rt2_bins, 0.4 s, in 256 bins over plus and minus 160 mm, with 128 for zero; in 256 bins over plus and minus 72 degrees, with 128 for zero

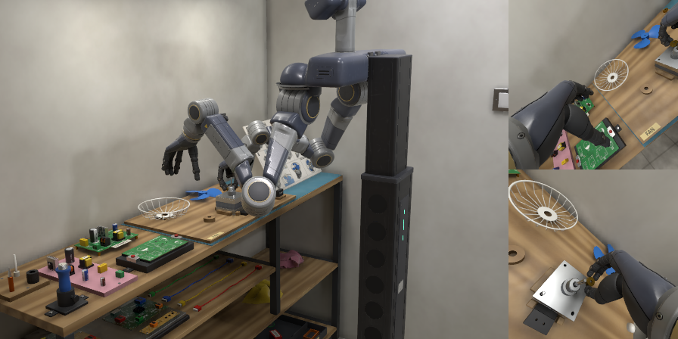R 468 16 910, 0 -1 -100, 100 9 0, 18, tips 15 31 124, 24 64 126, 6 64 125, -10 40 59, -21 40 54. L 410 334 1041, 0 0 -100, -98 21 0, 96, tips 15 9 124, 21 -102 125, 4 -102 125, -12 -103 122, -27 -100 105. Base. Camera -680 1645 1476, 52 -82 -24, -84 -53 -2

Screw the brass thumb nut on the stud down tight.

0 128 128 128 128 129 212 199 128 127 128 128 128 128 128 128 128 128 128 130 127 128 130 128 128 128 128 128 128 2 128 128 128 128 128 128 128 128 128 128 128 128 128 128 128 128 128 128
